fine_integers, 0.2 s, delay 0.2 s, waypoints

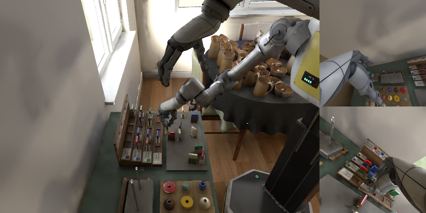R 581 -340 159, 4 -2 -100, 92 -40 4, 0, tips 17 40 134, 17 59 136, 7 48 68, -11 46 61. L 648 -90 599, 0 0 -100, -100 0 0, 104, tips 9 10 133, 25 -112 135, 6 -113 135, -11 -113 131. Base. Camera 898 336 888, -30 -71 -64, -91 41 -3
58085,-34011,15880,25970,17065,332,0,1682,3997,13394,1744,5918,13556,721,4850,6795,-1067,4586,6057,64755,-8954,59887,-22216,22211,34,10370,877,991,13309,2492,-11246,13485,648,-11256,13531,-1139,-11326,13128,0,0,0

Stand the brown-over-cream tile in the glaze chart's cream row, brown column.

57518,-39652,15949,25638,17513,506,82,1757,5267,12935,1951,4517,13029,717,4840,6848,-1064,4543,6075,64789,-8881,59852,-22217,22207,18,10370,877,991,13309,2492,-11247,13485,648,-11256,13531,-1139,-11326,13128,73,-5,6
